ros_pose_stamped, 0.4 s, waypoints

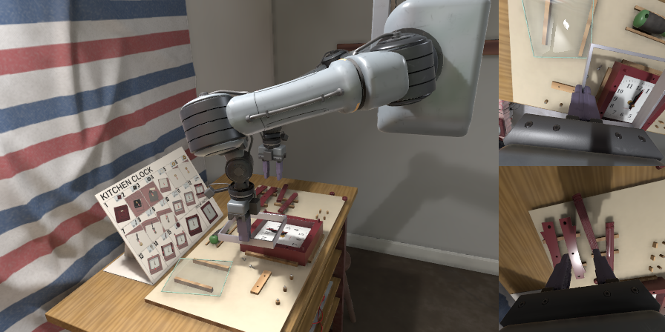R 503 -273 116, 0 0 -100, -100 2 0, 42. L 409 175 134, 0 0 -100, 9 -100 0, 3. Base. Camera -9 960 697, 41 -83 -37, -90 -42 -6
right_pose: {position: {x: 0.5031, y: -0.2727, z: 0.1155}, orientation: {x: -0.700, y: 0.714, z: 0.003, w: 0.000}}
right_gripper: {position: 0.0421}
left_pose: {position: {x: 0.4090, y: 0.1746, z: 0.1338}, orientation: {x: 0.999, y: 0.046, z: 0.001, w: 0.002}}
left_gripper: {position: 0.0033}
base: {forward: 0.0000, left: 0.0000, turn_left: 0.000}

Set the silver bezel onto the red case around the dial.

right_pose: {position: {x: 0.5025, y: -0.2725, z: 0.1152}, orientation: {x: -0.701, y: 0.713, z: 0.001, w: 0.002}}
left_pose: {position: {x: 0.3702, y: 0.0863, z: 0.1268}, orientation: {x: 1.000, y: 0.004, z: -0.003, w: 0.001}}
left_gripper: {position: 0.0003}
base: {forward: 0.0004, left: -0.0003, turn_left: 0.000}
